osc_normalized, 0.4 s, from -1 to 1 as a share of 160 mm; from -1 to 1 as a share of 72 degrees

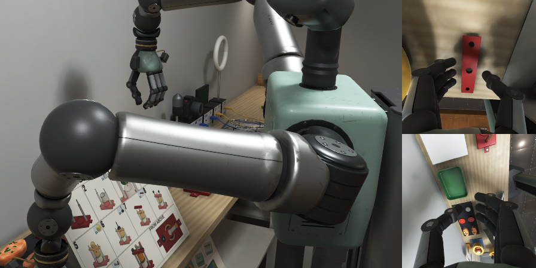R 456 -499 321, 0 0 -100, -90 44 0, 24, tips 0 -22 144, 23 20 146, 0 20 146, -23 19 146. L 513 144 31, 0 0 -100, -29 -96 0, 50, tips 0 35 145, 23 -33 147, 0 -33 147, -23 -33 147. Base. Camera 213 964 697, 5 -95 -30, -100 -7 5

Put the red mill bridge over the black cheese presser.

[0.000, 0.000, 0.000, 0.000, 0.000, 0.000, 0.62, 0.000, 0.000, 0.000, 0.000, 0.000, 0.000, 0.000, 0.000, 0.000, 0.000, 0.000, 0.000, 0.003, -0.002, -0.075, 0.000, 0.000, 0.000, 0.20, 0.000, 0.000, 0.000, 0.000, 0.000, 0.000, 0.000, 0.000, 0.000, 0.000, 0.000, 0.000, 0.000, 0.000, 0.000]
